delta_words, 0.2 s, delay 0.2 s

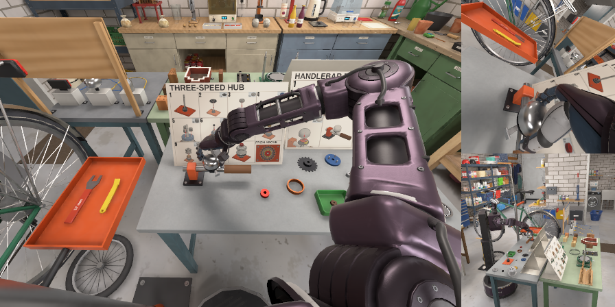R -64 452 386, 1 100 0, -88 1 48, 67, tips 12 0 105, 20 79 106, 5 79 105, -9 34 55, -18 33 49. Base. Head -27 47. Camera 552, 0 73 68, 100 0 0

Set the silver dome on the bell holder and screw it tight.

R away 2 ccw 31 open 1t500500500i500500500m500501500r500500500l500499501 B500500500
